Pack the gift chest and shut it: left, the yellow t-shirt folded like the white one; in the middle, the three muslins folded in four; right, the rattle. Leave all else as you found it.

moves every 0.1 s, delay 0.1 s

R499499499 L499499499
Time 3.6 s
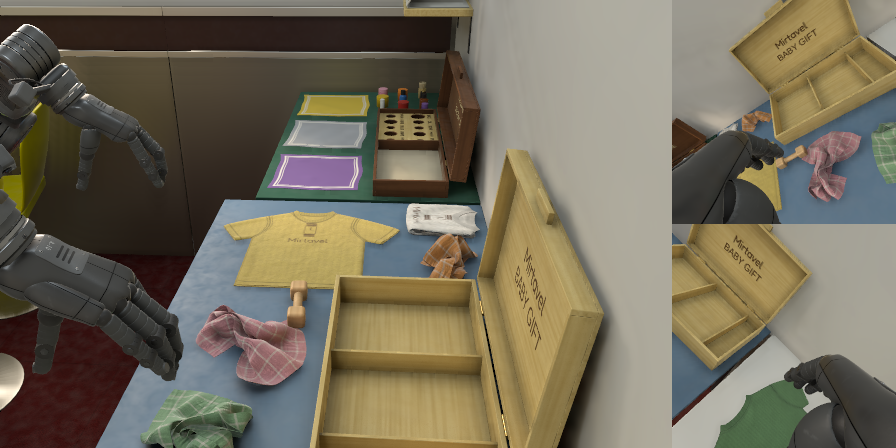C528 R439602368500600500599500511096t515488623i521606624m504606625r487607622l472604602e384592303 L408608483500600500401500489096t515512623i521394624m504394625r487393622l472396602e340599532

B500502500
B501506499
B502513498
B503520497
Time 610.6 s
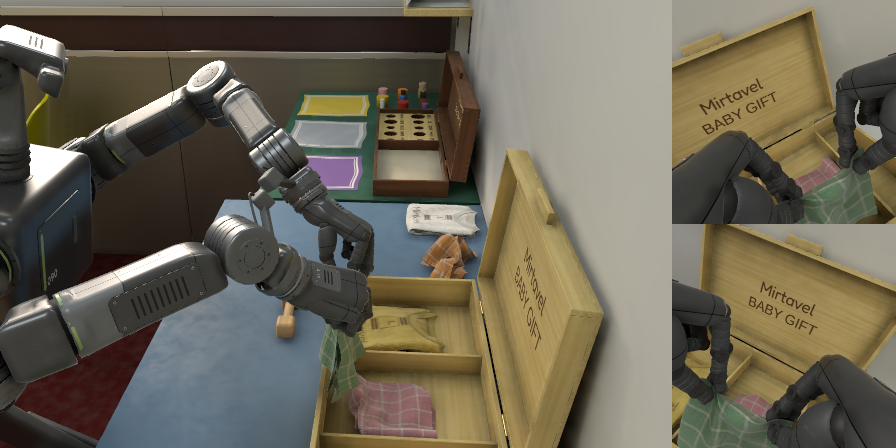C528 R495639432509593535599490502000t515536624i524548625m507548624r490543556l478542551e400607374 L497639454502594465402509520000t517467626i524453625m507453625r490457555l478458551e438592548

hold
hold
hold
hold
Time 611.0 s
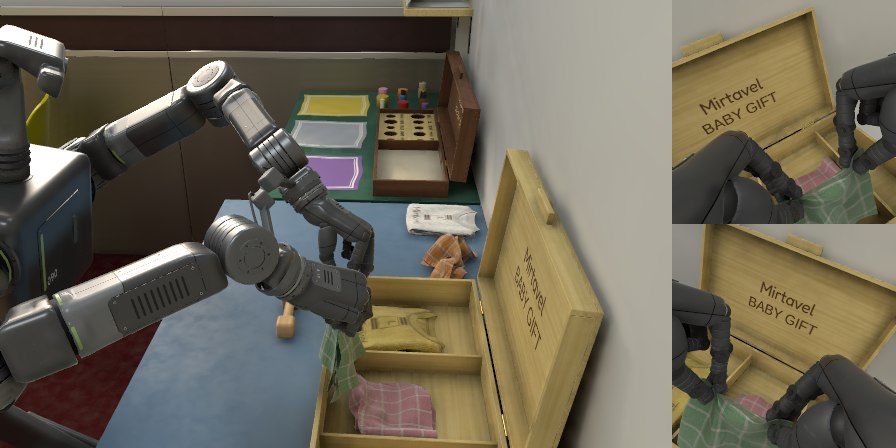C528 R495639432509593535599490502000t515536624i524548625m507548624r490543556l478542551e400607374 L497639454502594465402509520000t517467626i524453625m507453625r490457555l478458551e438592548

hold
hold
hold
hold
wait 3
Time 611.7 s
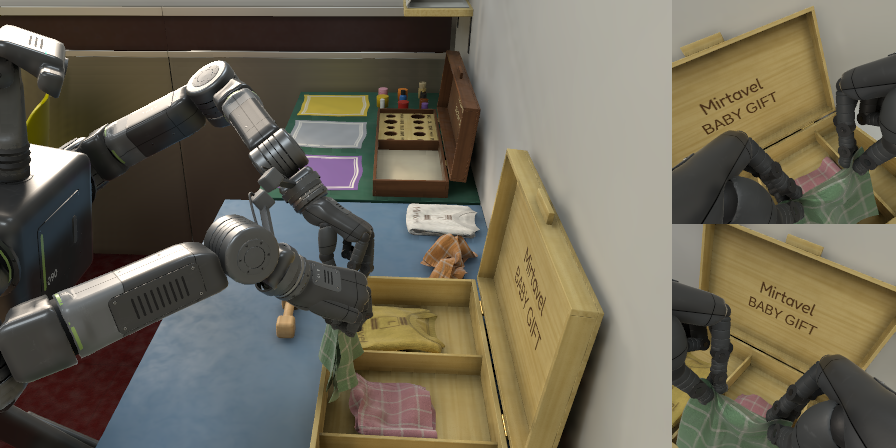C528 R495639432509593535599490502000t515536624i524548625m507548624r490543556l478542551e400607374 L497639454502594465402509520000t517467626i524453625m507453625r490457555l478458551e438592548

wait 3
R502499501500500498500 L502499501499500498500
R505499500500500496500 L505500501499500496500
R510501500500500493500 L510501500499500493500
R514502499500500491500 L514501499498500491500
R518503498500500488500 L519502499497500488500
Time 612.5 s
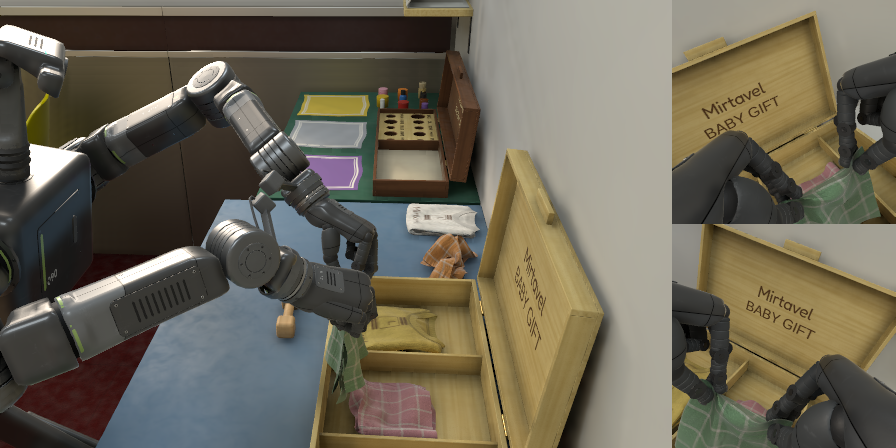C528 R499639432515592535599483502000t515536624i524548625m507548624r490543556l478542551e400609374 L500640453509593464403517520000t517467626i524453625m507453625r490457555l478458551e438593548

R521503498500500486500 L521503500497500486500
R522504498500500485500 L522504499497500486500t500477492i497508497m498508496
R522505499500500485500 L522505499497500485500t500474491i496509496m498509495e505511493
R522506498500500485500 L522506499497500485500t500471488i495511495m497511493e506515495
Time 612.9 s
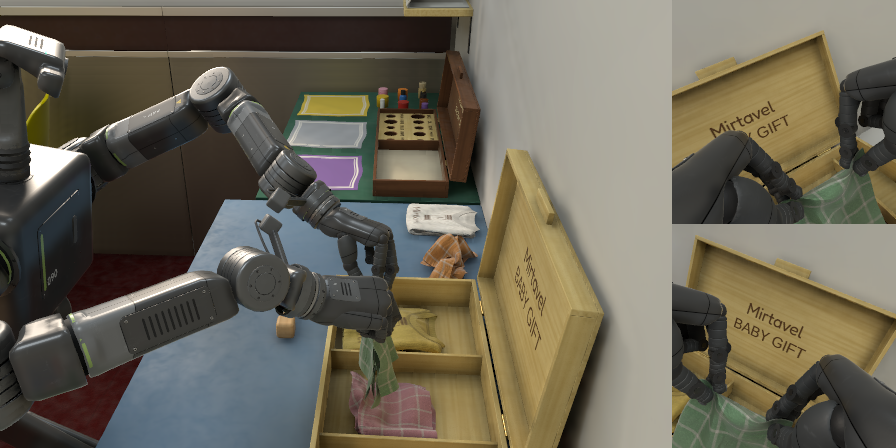C528 R509641430533588535593464502000t515536624i524548625m507548624r490543556l478542551e402614374 L511641452526588460408535519000t518467626i525453625m508453625r490457555l478458551e440596546

R522506498500500484500 L522506499496500485500t501468486i494513494m498512492e509520496
R522506499500500484500e505512502 L523506500496500484500t501472489i495512495m500510494e510527497
R521507500500500484500e510524504 L522507500497500484500t501469487i494513494m499511493e510531497
R522507500500500485500 L522507500497500485500t501466485i495515493m498512493e509534496
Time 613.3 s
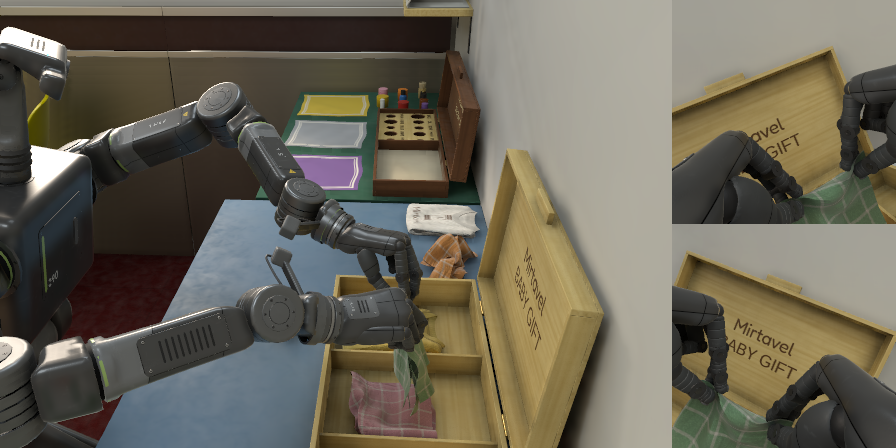C528 R519644430551578535583444502000t515536624i524548625m507548624r490543556l478542551e406620375 L521644451544578456419556517000t517466626i523451625m507455624r490457555l478458551e443606545

R523510498501500486500 L523509499496500486500t502463482i494517492m498513491e508537494
R524509498501500486500 L524510498497500486500i493515493e506537490
R524512498500501487500e514549516 L524512498497500488500i494516492e504538487
R522512497500501490500e513542519 L522511499498500490500e502534485
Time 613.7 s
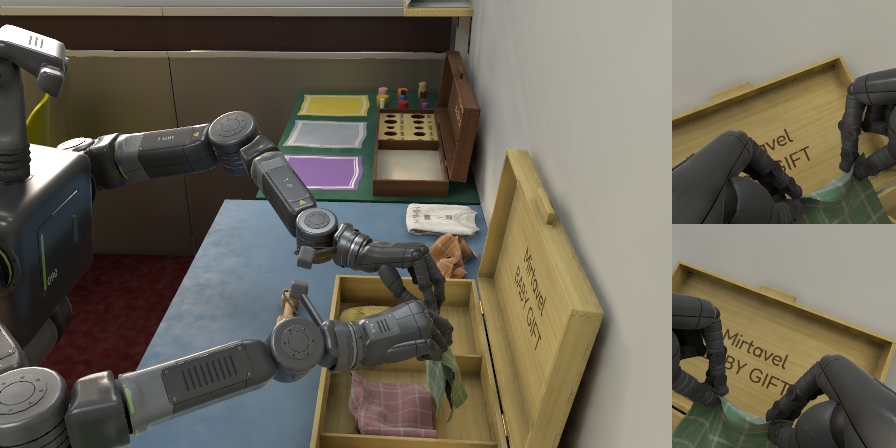C528 R530648429566566536570429502000t515536624i524548625m507548624r490543556l478542551e411638379 L532648450559566453431571514000t518465625i524452625m506456623r490457555l478458551e446621542

R519511498500500492500e512531519 L518510500498500492500
R514508499500500494500 L513507500498500494500t502464483
R509505500 L509505501499500496500
R504501500500501498500 L504502501t500471488i495514494m499509495
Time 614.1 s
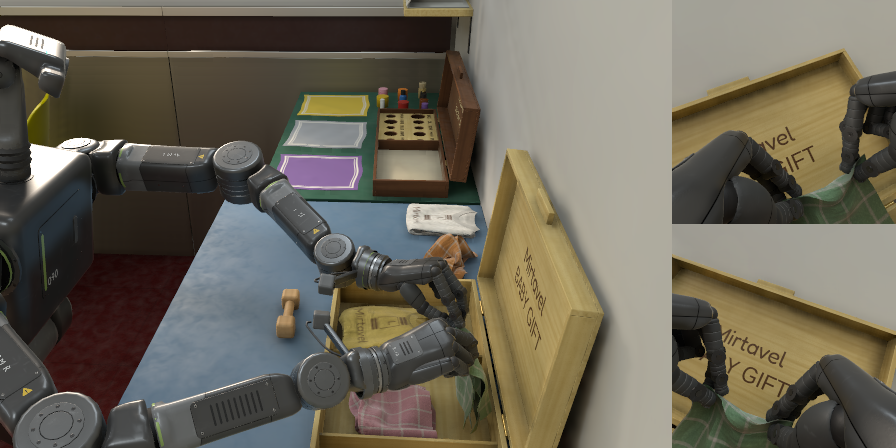C528 R538652428572559536563423502000t515536624i524548625m507548624r490543556l478542551e414647384 L539652450564560452438577513000t518465625i524451625m506456623r490457555l478458551e446629538

R500499501 Lt499479493i497510496m500505498
Lt499481493i497509496m500504498
Lt499480493
hold
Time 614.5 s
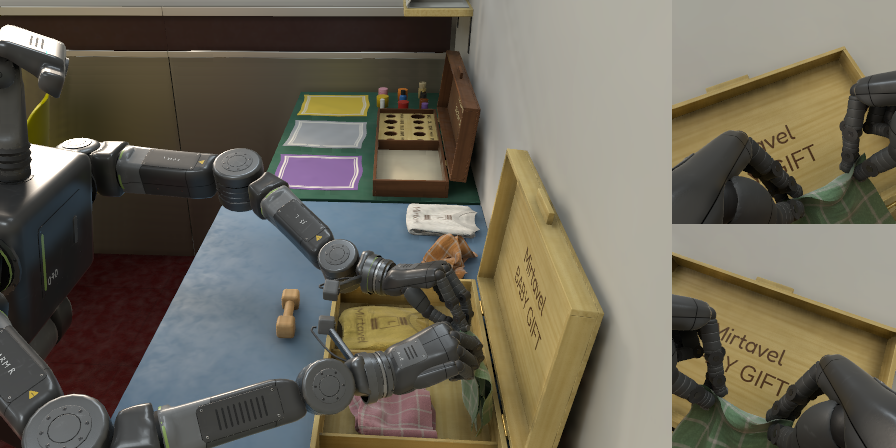C528 R539653428573558536562422501000t515536624i524548625m507548624r490543556l478542551e415648386 L541653450565558452439578512000t518466626i525452625m507456624r490457555l478458551e446631537

hold
R499499501
R499500501 L500499501
hold
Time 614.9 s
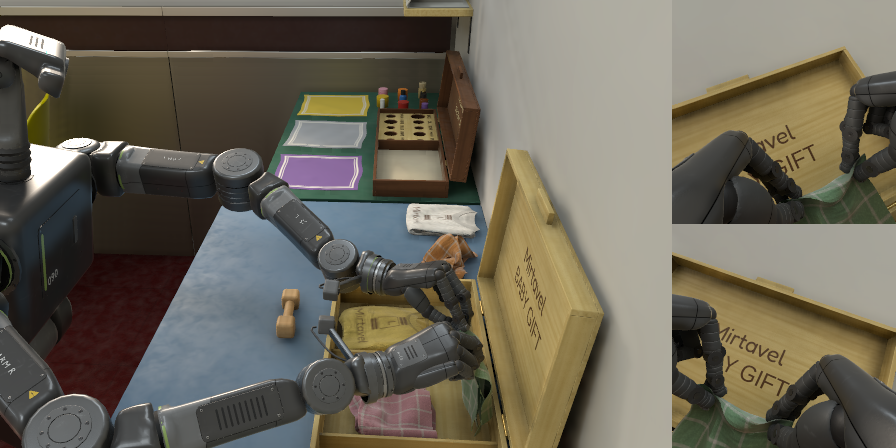C528 R539653428573558536562422501000t515536624i524548625m507548624r490543556l478542551e415649386 L541653450565558452439578512000t518466626i524453625m507456624r490457555l478458551e446631536

hold
hold
L498498502
hold
hold
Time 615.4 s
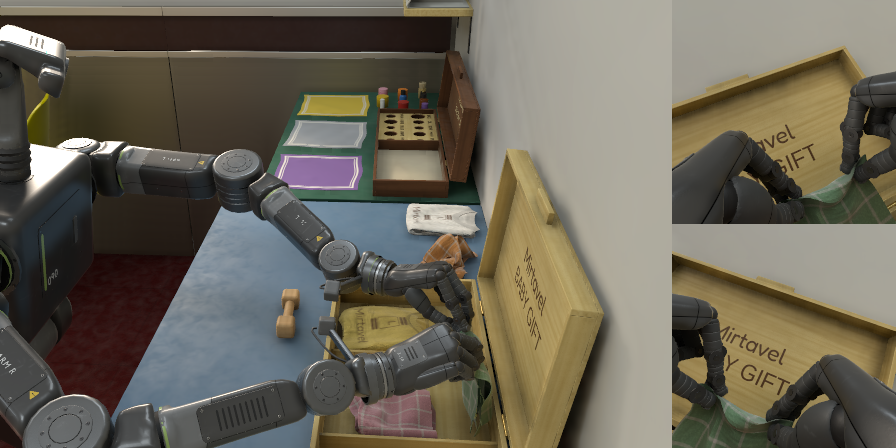C528 R539654428573558536562422501000t515536624i524548625m507548624r490543556l478542551e415649386 L541653450565558452439578512000t518466626i524453625m507456624r490457555l478458551e446631536

hold
R501501501 L501501502e499508496
R503504501 L503504502e499513495
R504508502499499500500 L503509502500499500500e498515494
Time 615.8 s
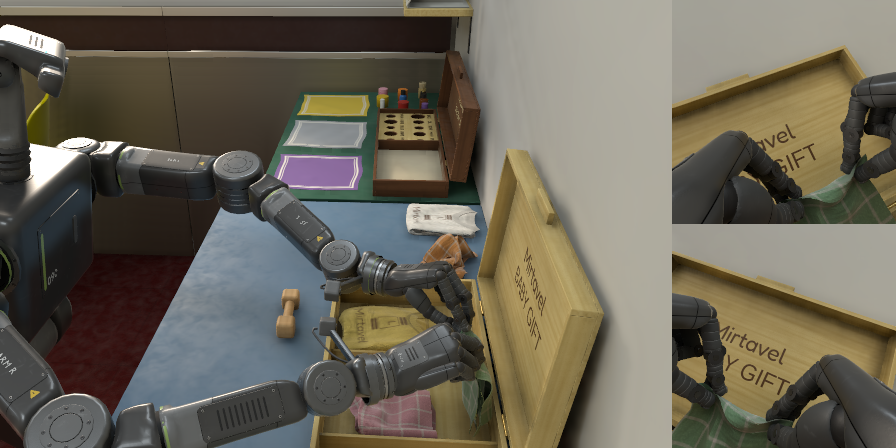C528 R540654428573558536562422501000t515536624i524548625m507548624r490543556l478542551e415649387 L542654450565558452439578512000t518466626i524453625m507456624r490457555l478458551e445634536

R502511502 L501512502e498515495
R494512502 L494512503
R486514503 L486513504
R481511503 L481510504500500501500
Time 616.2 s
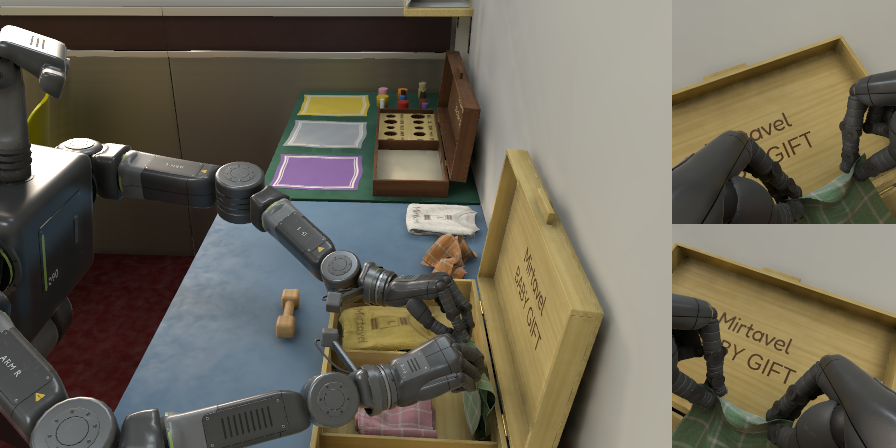C528 R539660428573559536562422502000t515536624i524548625m507548624r490543556l478542551e415651388 L541660450566559452439578512000t518466626i524453625m507456624r490457555l478458551e445638536

R479508503500500501500e485520495 L480509503
R478507502500500503500 L479508503500500502500
R479506503500500504500 L479507503500500503500
R479506503500500504500 L479506503501500505500
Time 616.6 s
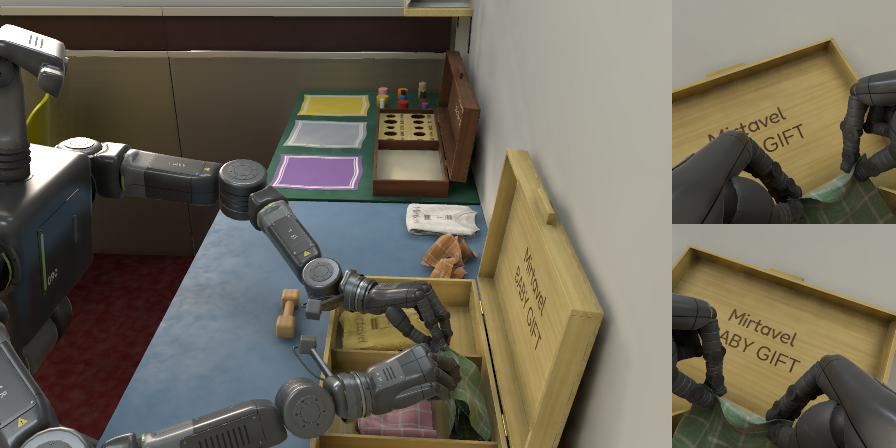C528 R531664429571560536564423502000t515536624i524548625m507548624r490543556l478542551e409660385 L533664451564560452437577512000t518466626i524453625m507456624r490457555l478458551e446639542

R479505503500500505500 L480506503501500506500t499476491i497509496m498506496
R479505503500500506500 L480506503502500506500t499479493i497508497m498504498e501492510
R480505503500500507500 L480508503502501506500e502491506
R481507503499499508500 L481509503502500507500
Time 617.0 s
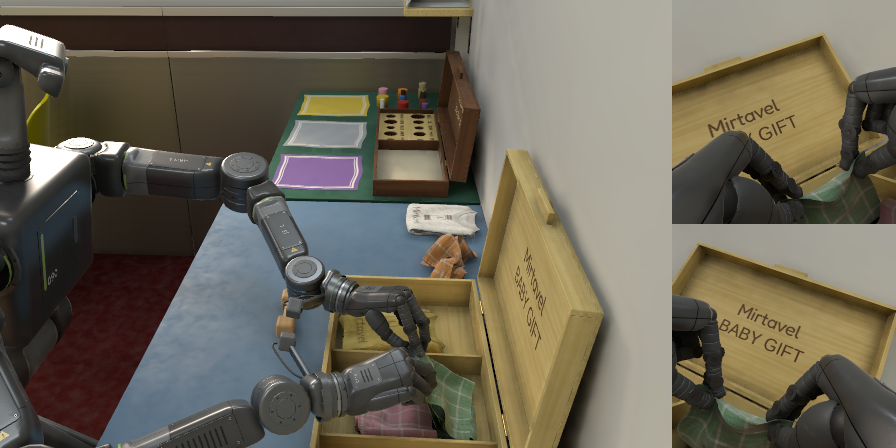C528 R522667430566566536570429501000t515536624i524548625m507548624r490543556l478542551e403662381 L524667452559566454431571513000t518466626i524453625m505456624r490457555l478458551e446638547

R482507503499499509500 L482510503502500509500
R482508502500500510500 L482512503502500510500
R482509503500500511500 L484513503502500511500t499478492i497509496m501505497
R485509502500500512500 L486512503502500512500t499480493
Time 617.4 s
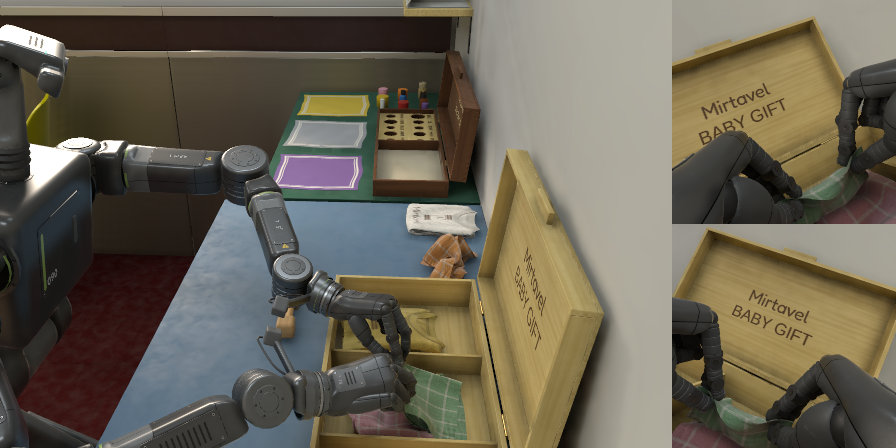C528 R514672431555575536580440502000t515536624i524548625m507548624r490543556l478542551e399659376 L515674452548575455421560515000t518466625i524452625m505456624r490457555l478458551e447634550

R488508502499499513500 L488511503503500512500t499477492i496510496m500506497
R491506502499499512500 L491509502503500511500t499474490i495511495m498508495
R493504502500500510500 L494507501502500510500t500471488i494513494m497510494e500488495
R496503501500500508500 L497504502502500508500t501468486i494515493m498511493
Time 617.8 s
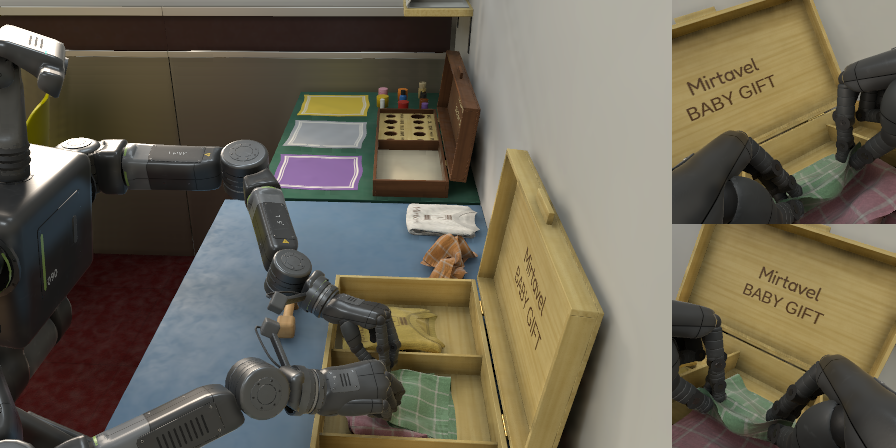C528 R510676431542584535589455502000t515536624i524548625m507548624r490543556l478542551e399654374 L511679453536584458413546517000t518465625i525452625m505456624r490457555l478458551e447631550

R498501500500500505500 L498501502501500506500t501465484i493515493m499512492
Lt501464483i492515493
R499499501499500501500 Li493516492m498512492
hold
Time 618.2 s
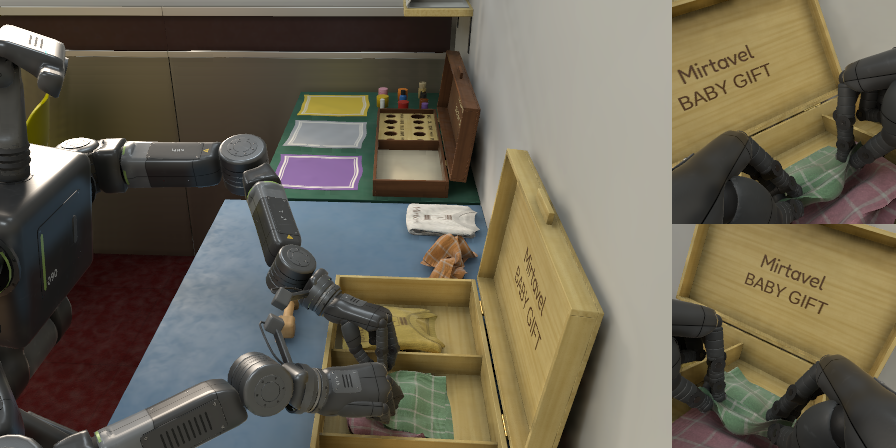C528 R509677431538586535591459502000t515536624i524548625m507548624r490543556l478542551e400653375 L511679453531586459410541518000t518465625i525452625m506456624r490457555l478458551e447629549

hold
Li493517492
Lt501465483
R498497500501500502500t502523490i497494497m499495496r500499502l500499501 L500501501501500502500t500475489i496508496m499503496r499501502l500501501
R498498500501500504500t500502498i500509501m500511501r500499504l501498505 L500502501502500504500t498496497i500492500m500485501r500502506l501502505
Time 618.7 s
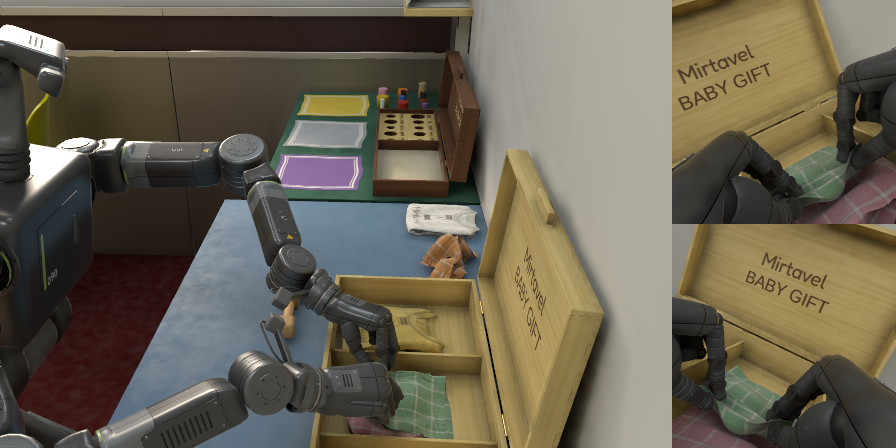C528 R509677431537586535592460503000t515536624i524548625m507548624r490543556l478542551e401652375 L511679453530586459410540518000t518465625i525452625m506456624r490457556l478458551e447628549

R498498500500500506500t500487500i500518501m500519501r500497507l500499506 L499501501502500506500t497512499i499480500m500477501r500501506l501502505
R498498501499500507500t499483501i500518500m499519501r500498507l501499507 L498499501501500507500t497516500i501479500r500502507l501502507
R498498502500500508500i499515499m500514500r500499505 L498497501501500508500i499485500m500486501
R498498502500500508500t500494500i499507499m500506500 L498497501502500508500t499505500i499495500r500501503
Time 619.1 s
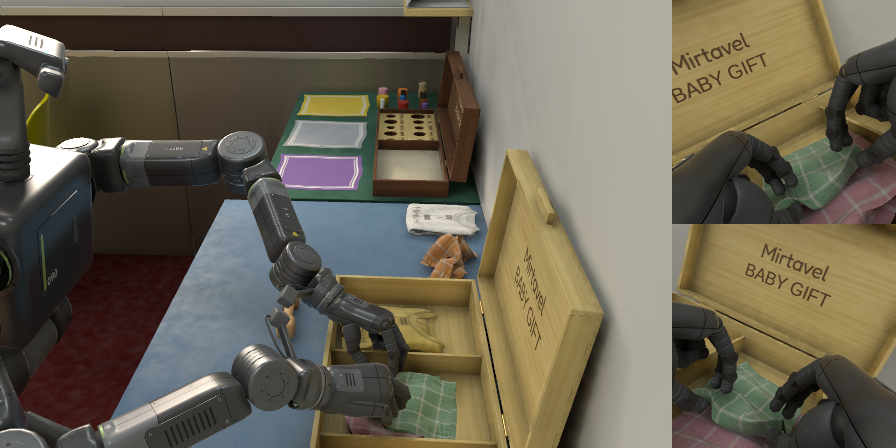C528 R508677431529589535595469502027t515525624i524567626m506568625r490540564l479540558e403650375 L510680453522589461407531518028t515475624i525431625m506434625r490459564l479461558e447625548

R498497502500500508500t500499500i500502500r500500502 L498497501502500508500t500501500m500497500r500500502
R498496501500500507500m500500501r500500501 L498497501502500507500r500500501
R498496502500500506500 L498496500501500506500
R498496502499500505500 L497496500501500505500e499494495
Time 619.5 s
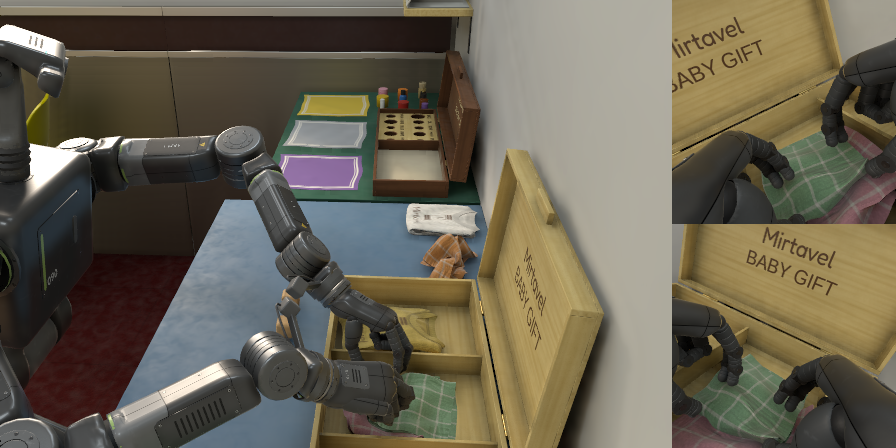C528 R507676431519592535598479502034t515522624i524571626m506572625r490540566l479539559e405648377 L510680453512592463404520519034t515478624i524429625m506429625r490460566l479461559e446623546

R498495501499500504500 L497495501501500504500e499494496
R498495501500500504500 L498494502501500503500e499495497
R498495501 L498495501500500502500
hold
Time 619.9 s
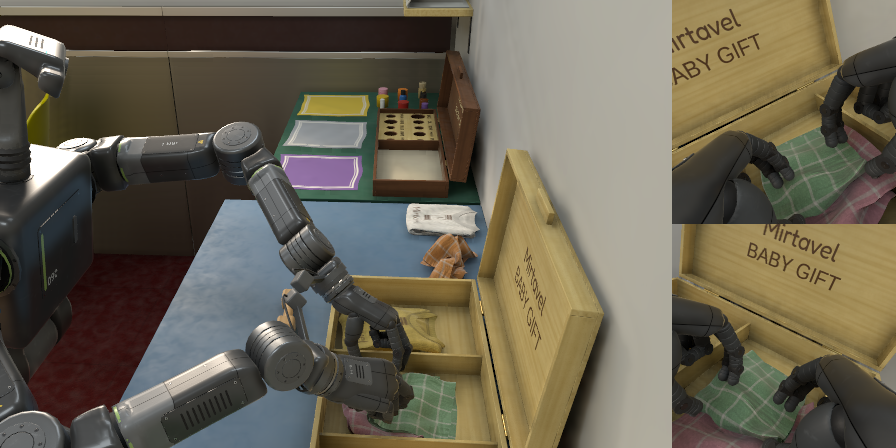C528 R507675431513593535599486502034t515522624i524571626m506571626r490540566l479539559e407646378 L509678453507593464403514519034t515478624i524429625m506429625r490460566l479461559e446620545

hold
hold
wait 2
R498496501499500501500 L498496501500500501500
R497493502499500502500 L496492501500500502500
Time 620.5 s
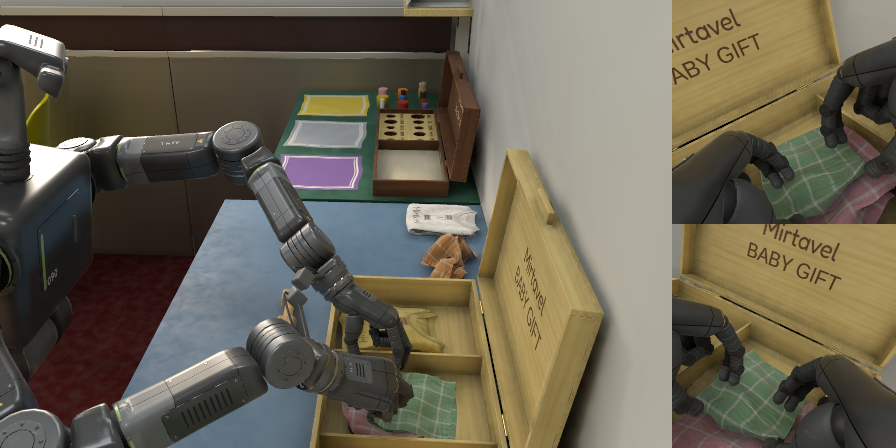C528 R506674431512593535599486502034t515522624i524571626m506571626r490540566l479539559e407646377 L508678453506593464403513519034t515478624i524429625m506429625r490460566l479461559e446620545

R495489502499499503500 L495487502500500503500
R493486502500499503500 L493483503500500503500
R492482501500500502500 L491478503
R490480499 L490475504
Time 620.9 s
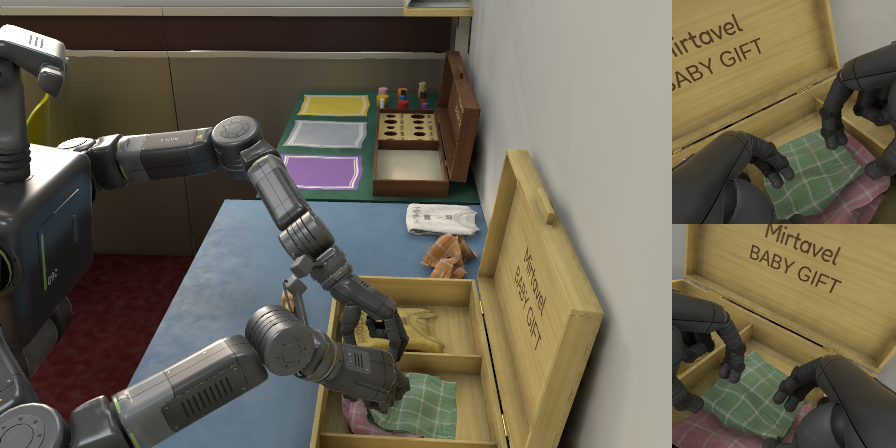C528 R504669431508594534599490503034t515522624i524571626m506571626r490540566l479539559e407643377 L506672454503593464402510519034t515478624i524429625m506429625r490460566l479461559e446617546

R489478498 L490474506e497483508
R490477496 L491474507
R491476496 L492474508
R491477495500500499500 L492475509500500499500
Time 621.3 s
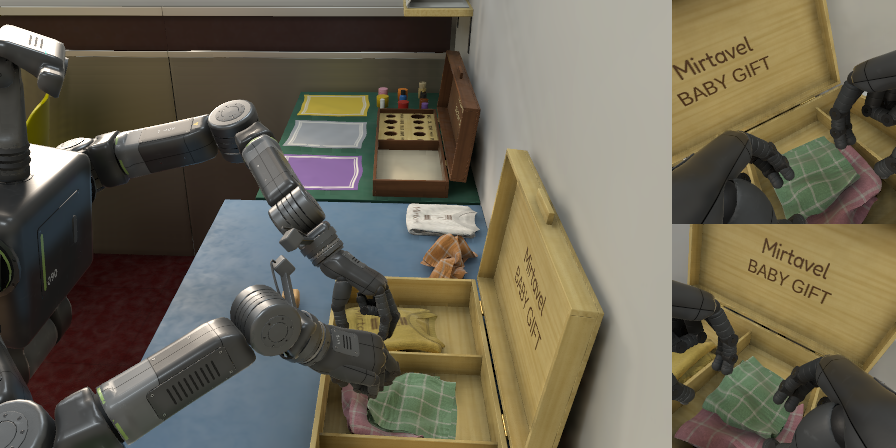C528 R500662430509594534599490503034t515522624i524571626m506571626r490540566l479539559e406641375 L503662455503593464402510519034t515478624i524429625m506429625r490460566l479461559e445611549

R492480495 L493478509
R493482495500500499500 L494480508500500499500
R495485495 L496486507
R496490497 L498490505
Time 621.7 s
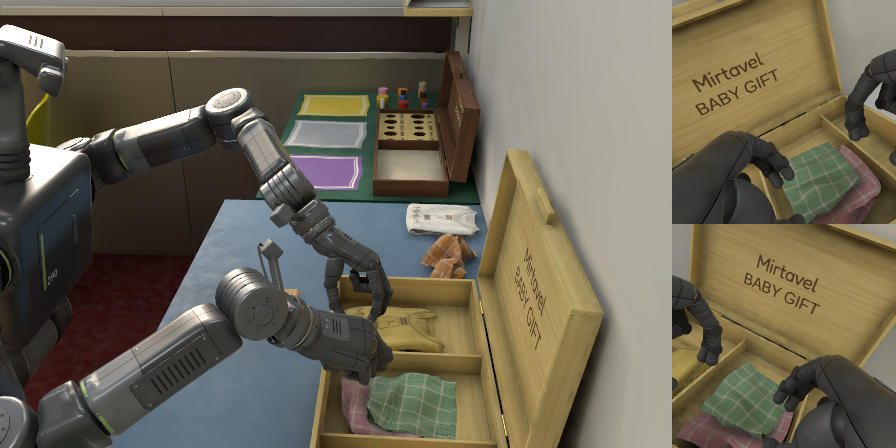C528 R497653427510593534599488502034t515522624i524571626m506571626r490540566l479539559e403637373 L500653459504593464403512519034t515478624i524429625m506429625r490460566l479461559e443606554

L498495503
hold
hold
R499498501
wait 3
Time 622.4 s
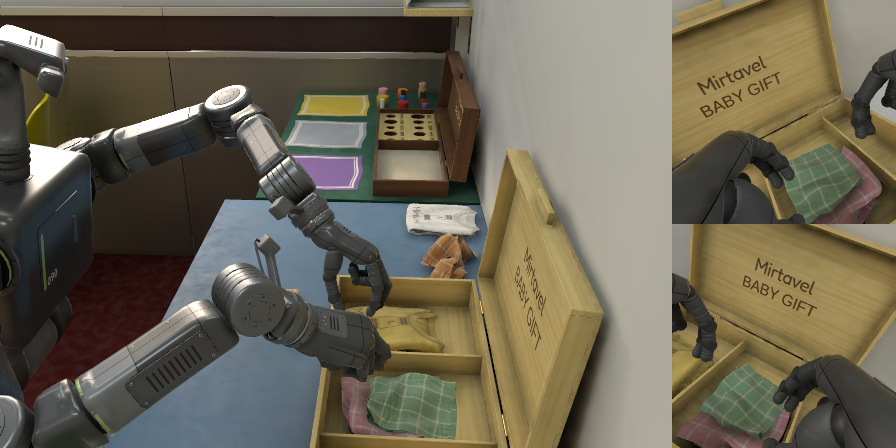C528 R497652426510593534599489503034t515522624i524571626m506571626r490540566l479539559e403637373 L500652459504593464403511519034t515478624i524429625m506429625r490460566l479461559e443605555

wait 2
B500503500
B500513500
R500498502 B500527500
B500540500
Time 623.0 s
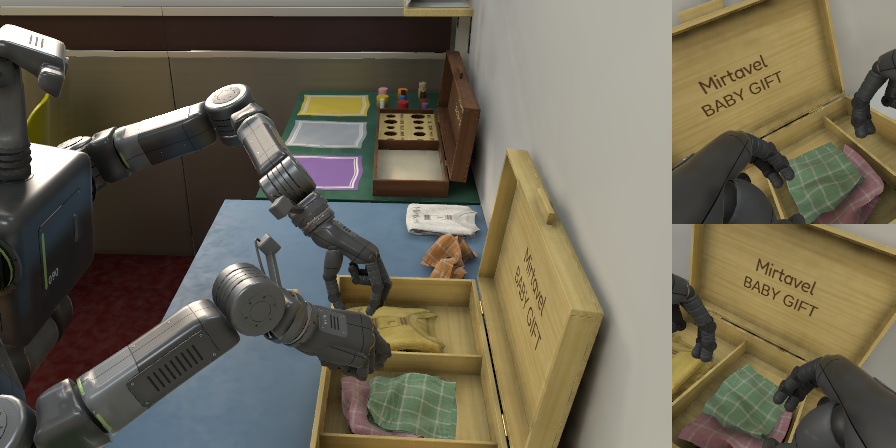C528 R498653430510593535599489502034t515522624i524571626m506571626r490540566l479539559e404637378 L500653463504594465403511520034t515478624i524429625m506429625r490460566l479461559e443605561

B501551500
B501557500
B500561500
B500561500
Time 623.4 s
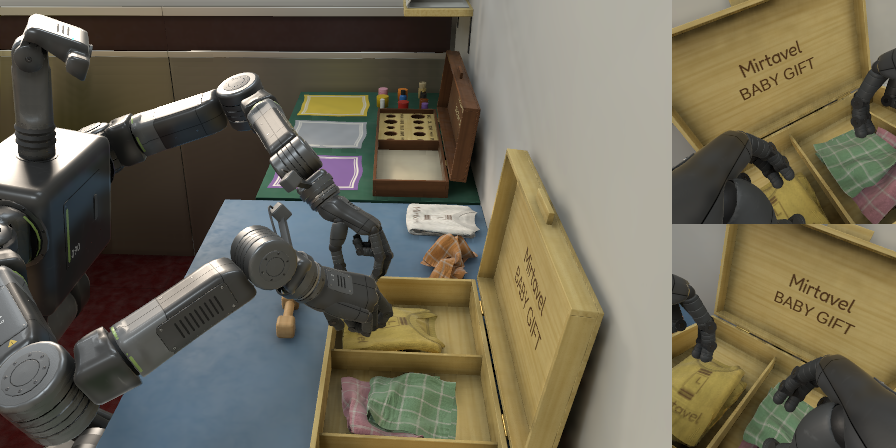C528 R500652453510593534599489503034t515522624i524571626m506571626r490540566l479539559e406637396 L503652486504593464403511519034t515478624i524429625m506429625r490460566l479461559e445605578

B500557499
B500551499
B500541500
B501528501
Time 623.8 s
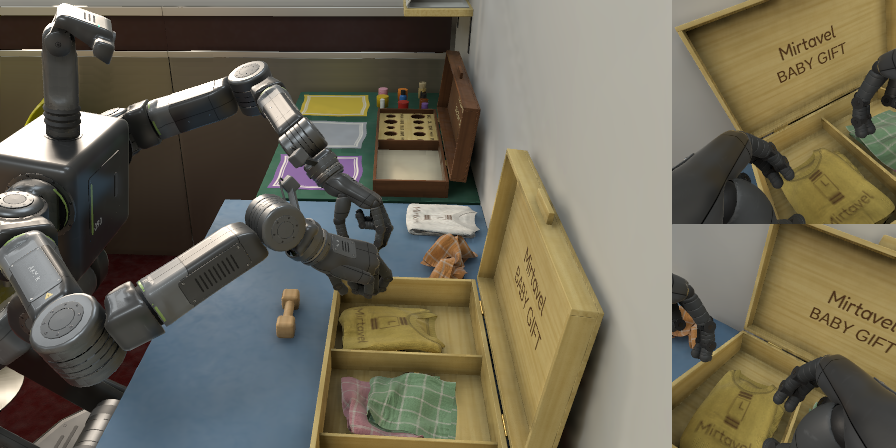C528 R502652478510594534599489502034t515522624i524571626m506571626r490540566l479539559e407637424 L505652511504593464403512519034t515478624i524429625m506429625r490460566l479461559e448605606

B500514500
hold
hold
L498498499500500499500
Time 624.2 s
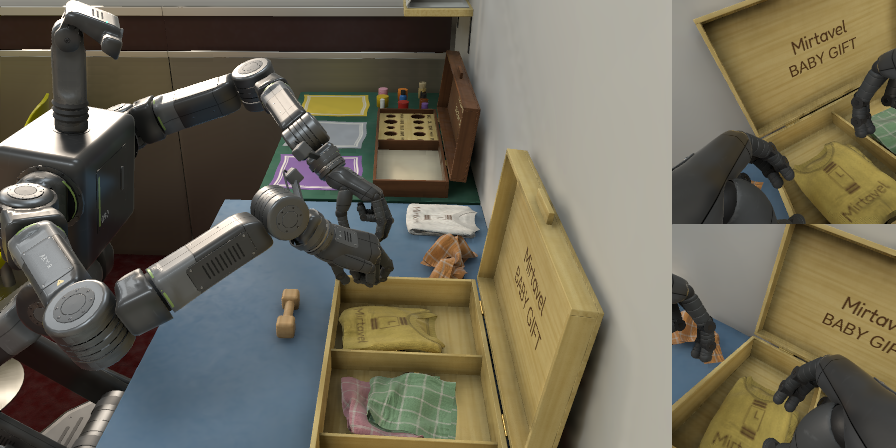C528 R502652480510593535599489502034t515522624i524571626m506571626r490540566l479539559e408637428 L505652514504593464403511520034t515478624i524429625m506429625r490460566l479461559e448605609

hold
hold
R499498503
hold
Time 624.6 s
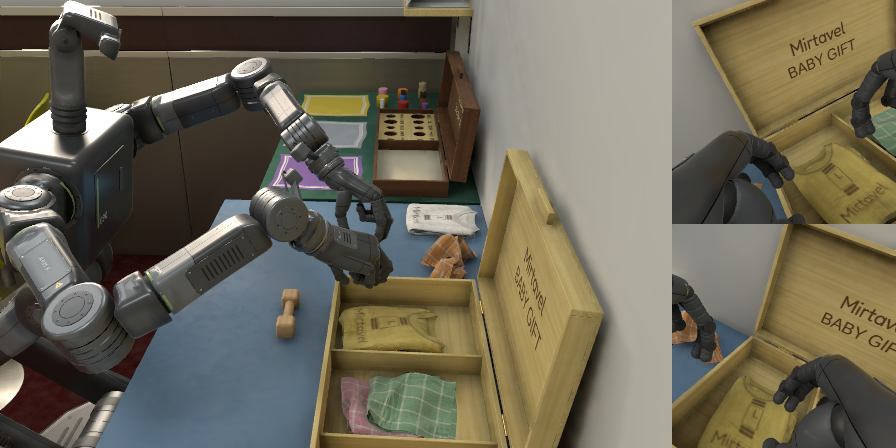C528 R502652481510593534599489502034t515522624i524571626m506571626r490540566l479539559e408637428 L505652514504593464403512519034t515478624i524429625m506429625r490460566l479461559e448605610

hold
hold
hold
R500498505 L501499506
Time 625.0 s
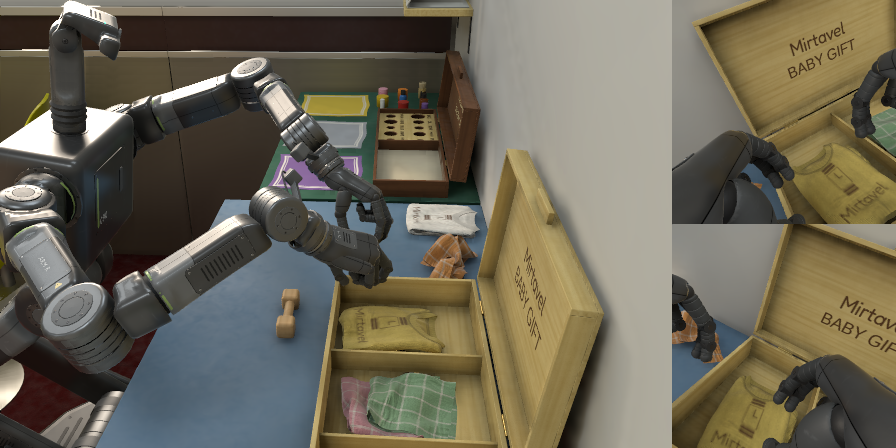C528 R502652481510593534599489502034t515522624i524571626m506571626r490540566l479539559e408637428 L505652514504593464403512519034t515478624i524429625m506429625r490460566l479461559e448605610

R501498508499499500500 L502500511
R502499513498499499500 L504502517501500499500
R503499516498499499500 L507503522502500499500
R504499521498498499500 L509504528503501499500
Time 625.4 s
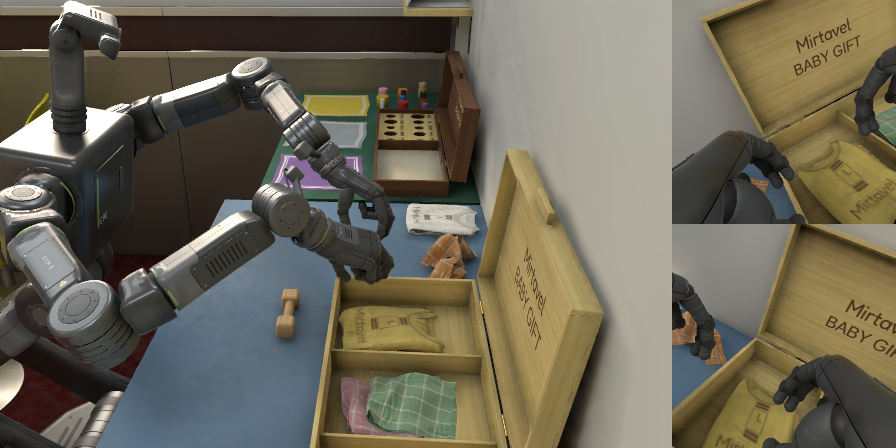C528 R503652484510594533599488504034t515522624i524571626m506571626r490540566l479539559e409637429 L507653519505594465403513520034t515478624i524429625m506429625r490460566l479461559e448606613

R505498524497498499500 L510504533503501499500e497502522
R505499525497498499500 L511504536502500499500e497502522
R504498525497498499500 L511503535502500499500e497504521
R504499525497497499500 L511505534503500499500e496505521
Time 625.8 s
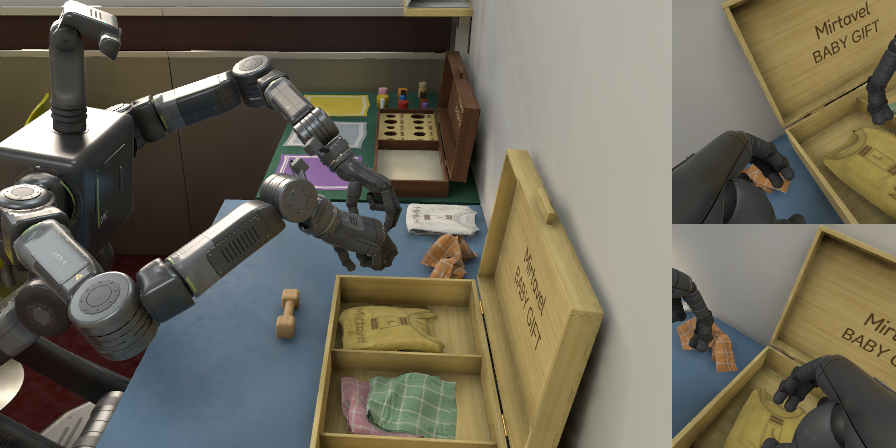C528 R506652495510595529599487507034t515522624i524571626m506571626r490540566l479539559e416636434 L512656534506595469403513521034t515478624i524429625m506429625r490460566l479461559e446607624

R505498525497497499500 L511505534503501498500e496505520
R506499525497498499500 L511505535503501498500e495504520
R505499525497498499500 L511505535
R505499525497498499500 L512504534502500499500
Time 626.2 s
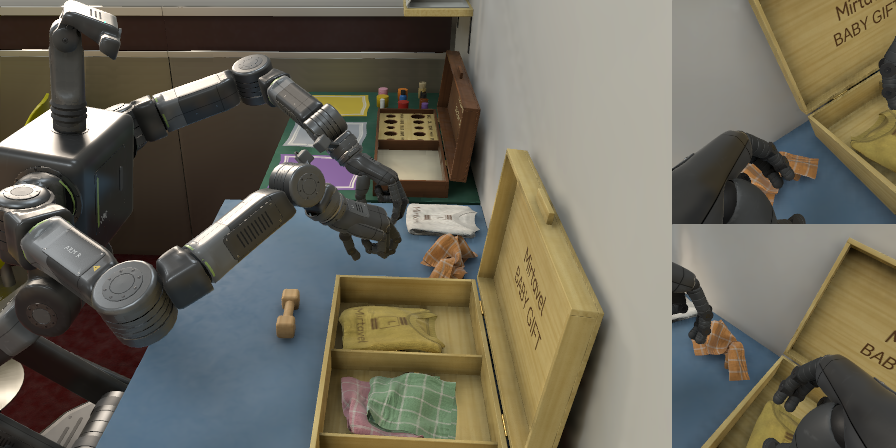C528 R508652504510596526598486511034t515522624i524571626m506571626r490540566l479539559e421635439 L516658547508596473404514522034t515478624i524429625m506429625r490460566l479461559e445608631

R505498524498498498500 L511504534503500499500
R504498522498498499500 L510504530503500499500
R503499518498498499500 L507503525502500499500
R502499513 L505502518e497500507
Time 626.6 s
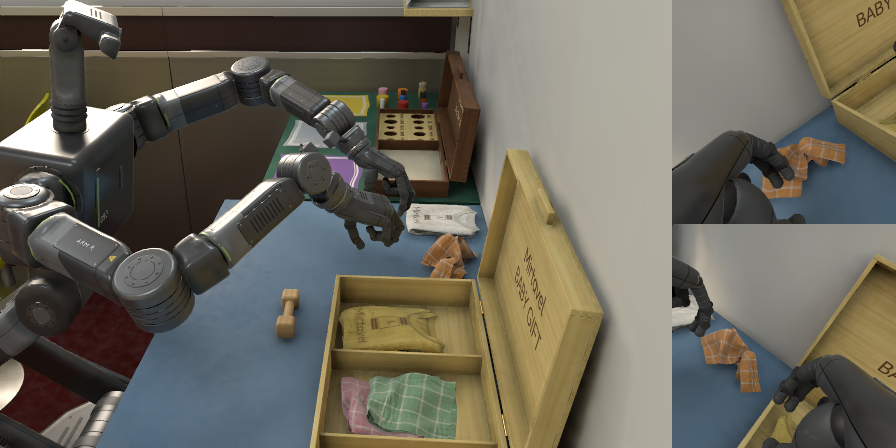C528 R510652514511597523598485515034t515522624i524571626m506571626r490540566l479539559e427634447 L521661561509597476404515523034t515478624i524429625m506429625r490460566l479461559e442612639

R501499509499499499500 L503500512501500499500e498499504
L502499506
hold
R499498500
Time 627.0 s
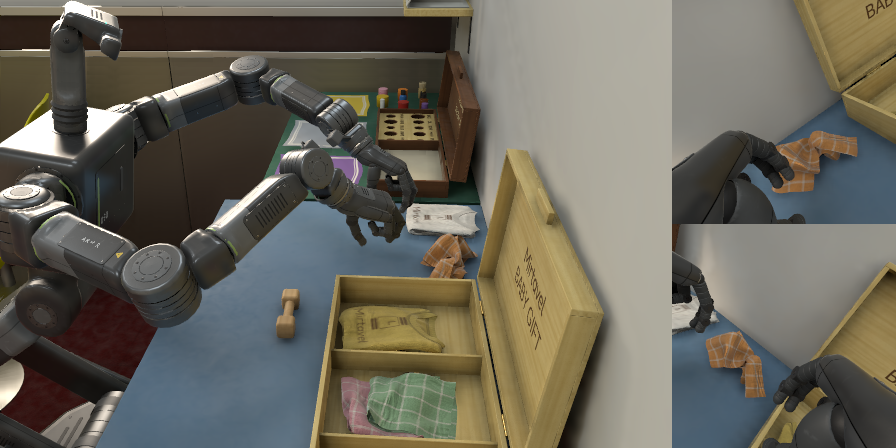C528 R511652516511597522598485516034t515522624i524571626m506571626r490540566l479539559e428634448 L523661565510597477404515523034t515478624i524429625m506429625r490460566l479461559e441611641

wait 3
L498499499
R499499499 L498499498
hold
hold
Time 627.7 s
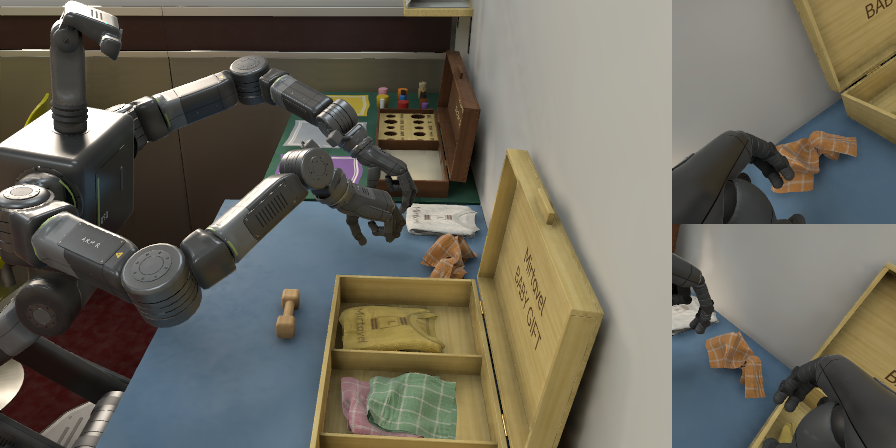C528 R511652516512597522598485516034t515522624i524571626m506571626r490540566l479539559e428634448 L522661564510597477404515523034t515478624i524429625m506429625r490460566l479461559e442611640

hold
R496499498 L500499500500498500500
R494498496501501500500 L502499501500496501500
R490497493503501501500 L503499501500494501500
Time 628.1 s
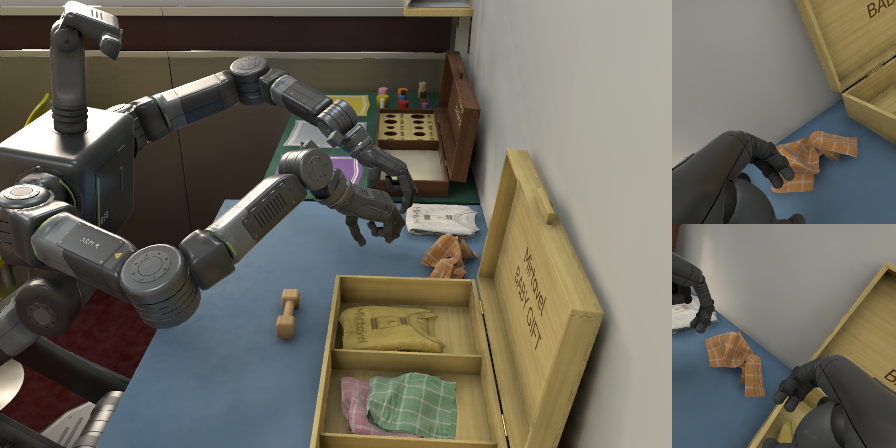C528 R510652516512597522598485516034t515522624i524571626m506571626r490540566l479539559e427634447 L523661564510597477403515521034t515478624i524429625m506429625r490460566l479461559e442611640

R488496490504501501500 L504499501500492500500
R485495488504501501500 L506501500500489500500
R483495486505501501500 L507501501500487501500
R482495485505501501500 L508502501500486501500
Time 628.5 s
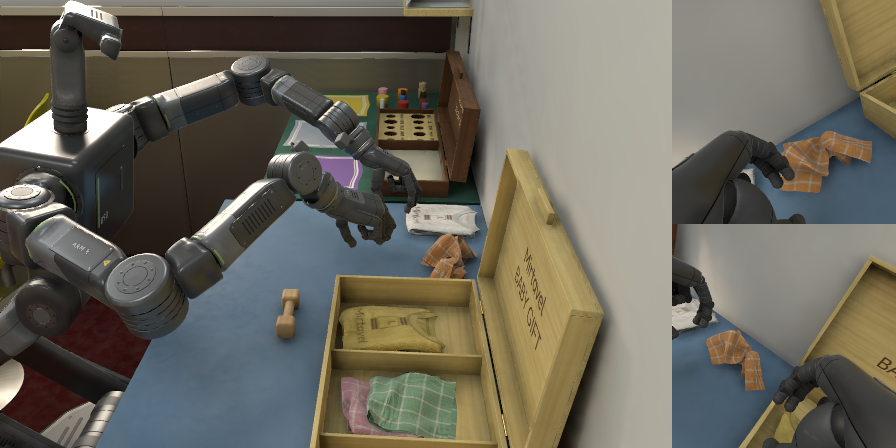C528 R504651511511595528598485513034t515522624i524571626m506571626r490540566l479539559e422635441 L526662565512597479401514506034t515478624i524429625m506429625r490460566l479461559e443610636

R482495485505501501500 L508503501499486501500
R483495486505502501500 L508504500499486501500
R483496487506502501500 L508504500499486501500e506499482
R483496487505501500500 L508504500500486501500e506499480
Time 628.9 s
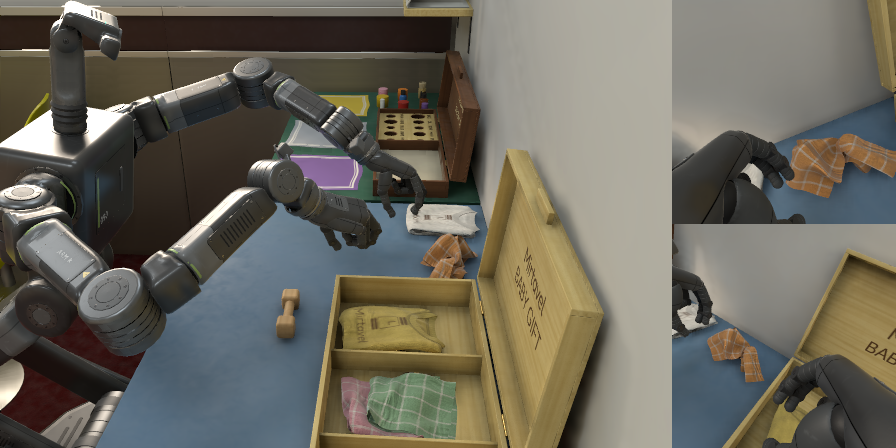C528 R497649505510593535598485509034t515522624i524571626m506571626r490540566l479539559e415637434 L530664565514597480402512485034t515478624i524429625m506429625r490460566l479461559e446610630

R483496486505501500500 L508504501500486501500e505500481
R484495487505501501500 L508506500499486501500
R484497487506501501500 L508506499499486500500
R484497488506501500500 L509507499499486500500
